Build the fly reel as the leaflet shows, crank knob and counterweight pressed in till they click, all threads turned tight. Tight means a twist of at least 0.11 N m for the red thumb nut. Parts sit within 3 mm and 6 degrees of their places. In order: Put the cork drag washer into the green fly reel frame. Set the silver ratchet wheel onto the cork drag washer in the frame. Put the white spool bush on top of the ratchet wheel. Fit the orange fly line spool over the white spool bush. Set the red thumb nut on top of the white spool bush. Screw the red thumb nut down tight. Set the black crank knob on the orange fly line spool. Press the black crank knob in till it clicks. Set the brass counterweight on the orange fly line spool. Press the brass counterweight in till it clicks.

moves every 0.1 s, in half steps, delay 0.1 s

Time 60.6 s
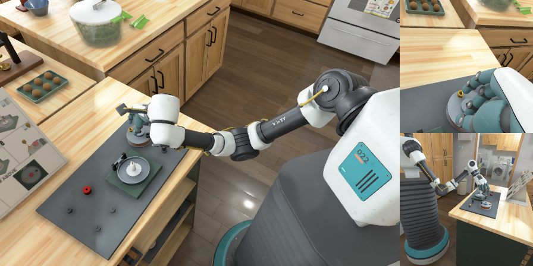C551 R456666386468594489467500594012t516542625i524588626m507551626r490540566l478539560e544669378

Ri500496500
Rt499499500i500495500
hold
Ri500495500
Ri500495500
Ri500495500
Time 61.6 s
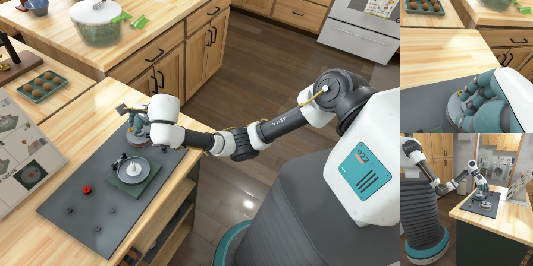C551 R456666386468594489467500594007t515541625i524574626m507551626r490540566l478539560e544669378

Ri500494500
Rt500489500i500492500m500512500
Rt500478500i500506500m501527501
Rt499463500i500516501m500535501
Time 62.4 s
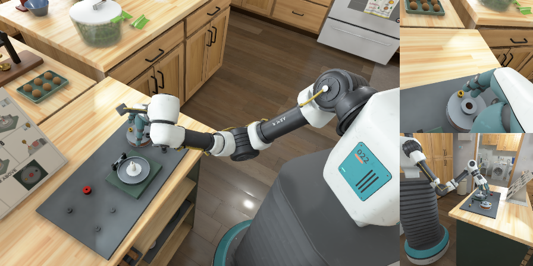C551 R456666386468594489467500594096t515490624i524600626m506603626r490540566l478539560e544669378

Rt500497499i500505499
Ri500503499
hold
hold
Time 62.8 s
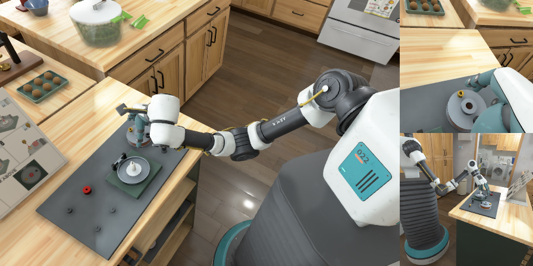C551 R456666386468594489467500594096t515487623i524603625m506606625r490540566l478539560e544669378

hold
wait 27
R501506512500492500500
R500518525500484500500
R500528539501478502500
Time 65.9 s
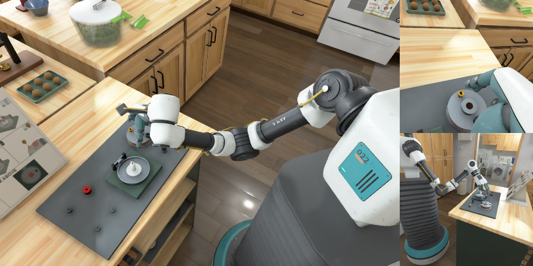C551 R456668388469594487464500593096t515487623i524603625m506606625r490540566l478539560e546669383

R499530542501476502500
R501530541500476500500
R499526535500478500500
R500522529500480500500
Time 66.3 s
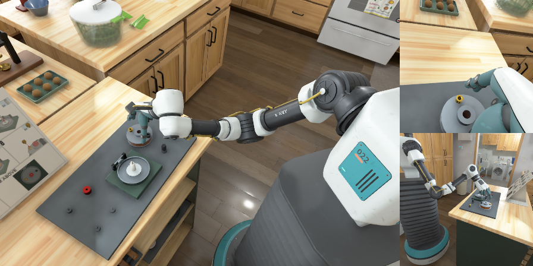C551 R455675396471594482449500586096t515487623i524603625m506606625r490540566l478539560e553667401

R500518525501484502500
R499516521501486502500
R500510516500490500500
R500504508500494500500
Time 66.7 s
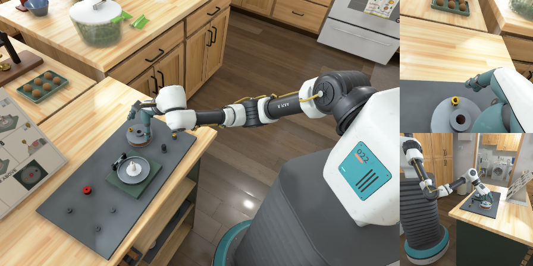C551 R455679401473594479439500579096t515487623i524603625m506606625r490540566l478539560e557663411

hold
R501498498
hold
hold
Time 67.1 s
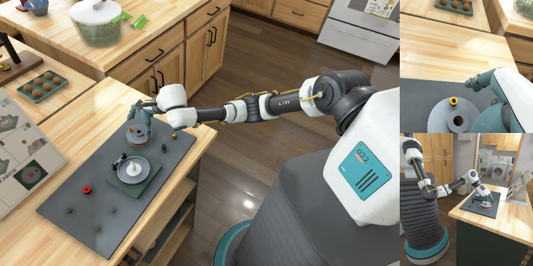C551 R455680402473594479438500578096t515487623i524604625m506606625r490540566l478539560e558662412

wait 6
R500510500
R500524500
R502532499
R501528498
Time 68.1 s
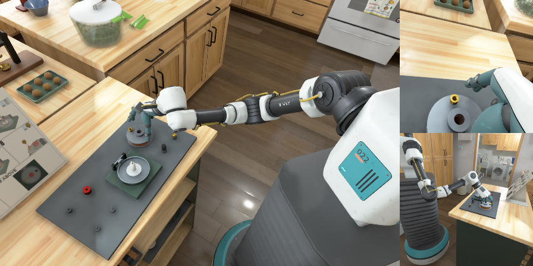C551 R455684402473594479438500578096t515487623i524604625m506606625r490540566l478539560e559664411

R501526498
R501522498
R502516499
R502510499
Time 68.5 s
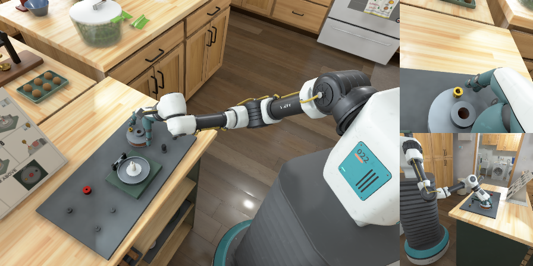C551 R455689402473594479438500578096t515487623i524604625m506606625r490540566l478539560e560666409

hold
hold
hold
Rt500511501i500495500m500494500
Ri500495500
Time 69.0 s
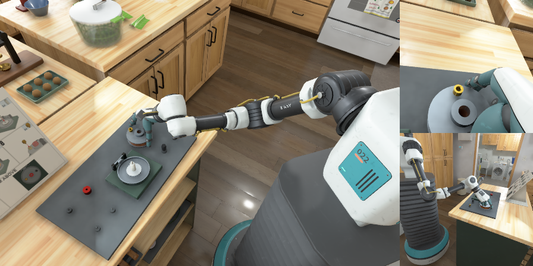C551 R455690402473594479438500578096t515489623i524602625m506605625r490540566l478539560e561666409

Rt500509501i500498500m500494500
R501498498t500502501i500504499m500494500
Rm500494500
Rm500494500
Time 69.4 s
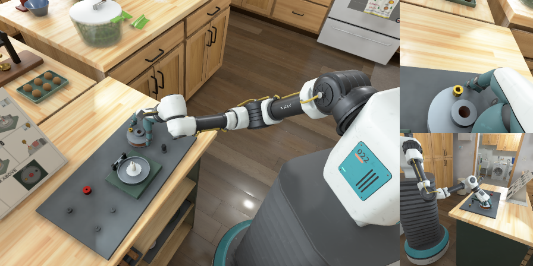C551 R455690402473594479438500578091t515494624i524603625m506597625r490540566l478539560e561666408

Rm500494501
Rm500494500
Rt500505501i500499500m500498500
Rt500514502i500495502m500496500r500500498l501501498
Rt500522502i499491502m500492500r500500497
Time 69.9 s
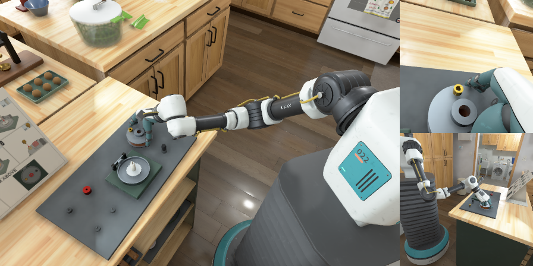C551 R455690402473594479438500578087t515496624i524602625m506594625r490540566l479539559e561666409

Rt500523501i499491502m500489499l501500497
Ri499490502m500488499r500500497l501500497
Rm500487499r500500497
Rl500500498
Rr500500497l500500498
hold
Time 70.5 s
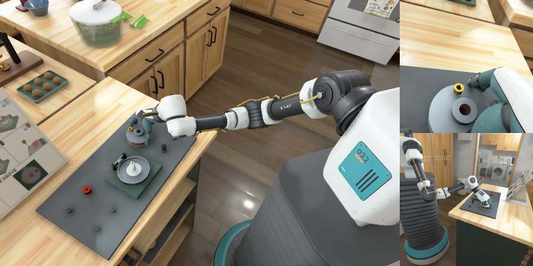C551 R455690402473594479438500578084t515498625i524601626m506594625r490540560l479540554e561666409

R501494498r500501497l500501498
R501488498
R501478498
R501462496500496500500r500501498l500501498
R500448494500492500500
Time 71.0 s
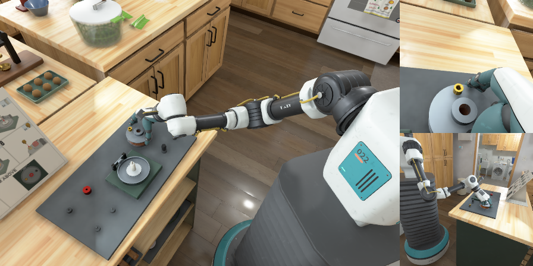C551 R455688402473594479438500578084t515498625i524601626m506594625r490541558l478541553e560665410

R500434484500484500500
R502426475500474500500r500501499
R501420467500466500500
R503426464500462500500
